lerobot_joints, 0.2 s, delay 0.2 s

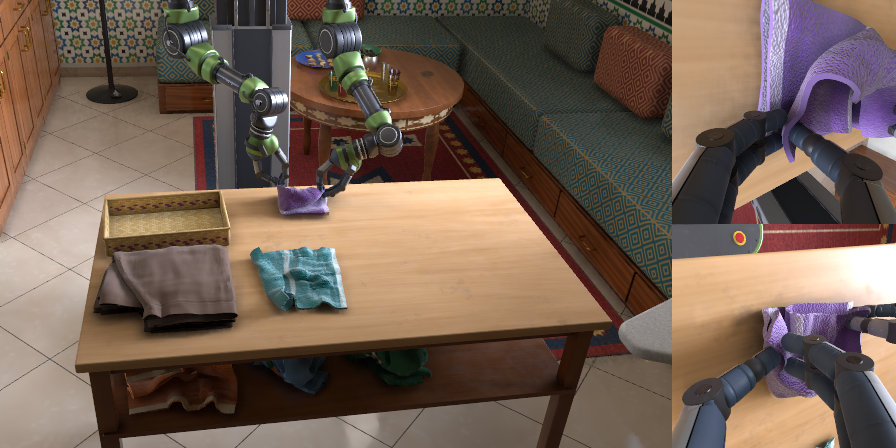R joints -39 -2 83 -12 -92 -48, 356 32 73, 1 41 -91, 4 91 41, 1, tips 0 -11 145, 12 6 147, -12 7 147. L joints 22 1 58 60 -102 45, 367 163 34, 1 -53 -85, -14 -84 52, 0, tips 0 11 147, 12 -6 148, -12 -6 149. Torso joints 804. Base. Camera 2165 -214 1036, -83 19 -52, 20 98 5
{"right_j1.pos": -39.4, "right_j2.pos": -2.3, "right_j3.pos": 83.4, "right_j4.pos": -11.8, "right_j5.pos": -91.8, "right_j6.pos": -47.6, "right_grip.pos": 0, "right_thumb_x.pos": 0.0, "right_thumb_y.pos": -11.2, "right_thumb_z.pos": 145.5, "right_index_x.pos": 11.5, "right_index_y.pos": 6.4, "right_index_z.pos": 147.2, "right_middle_x.pos": -11.5, "right_middle_y.pos": 6.6, "right_middle_z.pos": 146.9, "left_j1.pos": 22.3, "left_j2.pos": 0.9, "left_j3.pos": 57.6, "left_j4.pos": 59.7, "left_j5.pos": -101.9, "left_j6.pos": 45.4, "left_grip.pos": 0, "left_thumb_x.pos": 0.0, "left_thumb_y.pos": 11.3, "left_thumb_z.pos": 146.8, "left_index_x.pos": 11.5, "left_index_y.pos": -5.9, "left_index_z.pos": 147.6, "left_middle_x.pos": -11.5, "left_middle_y.pos": -6.0, "left_middle_z.pos": 148.5, "t1.pos": 804.2, "forward.pos": 0.0, "left.pos": 0.0, "turn_left.pos": 0.0}

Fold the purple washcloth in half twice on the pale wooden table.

{"right_j1.pos": -39.4, "right_j2.pos": -2.3, "right_j3.pos": 83.4, "right_j4.pos": -11.8, "right_j5.pos": -91.8, "right_j6.pos": -47.6, "right_grip.pos": 0, "right_thumb_x.pos": 0.0, "right_thumb_y.pos": -3.5, "right_thumb_z.pos": 142.3, "right_index_x.pos": 11.5, "right_index_y.pos": 0.4, "right_index_z.pos": 144.6, "right_middle_x.pos": -11.5, "right_middle_y.pos": 1.2, "right_middle_z.pos": 144.5, "left_j1.pos": 23.2, "left_j2.pos": 0.9, "left_j3.pos": 58.2, "left_j4.pos": 59.3, "left_j5.pos": -102.9, "left_j6.pos": 45.6, "left_grip.pos": 26, "left_thumb_x.pos": 0.0, "left_thumb_y.pos": 25.6, "left_thumb_z.pos": 145.5, "left_index_x.pos": 11.5, "left_index_y.pos": -24.1, "left_index_z.pos": 146.6, "left_middle_x.pos": -11.5, "left_middle_y.pos": -24.4, "left_middle_z.pos": 146.2, "t1.pos": 804.2, "forward.pos": 0.0, "left.pos": 0.1, "turn_left.pos": 0.0}
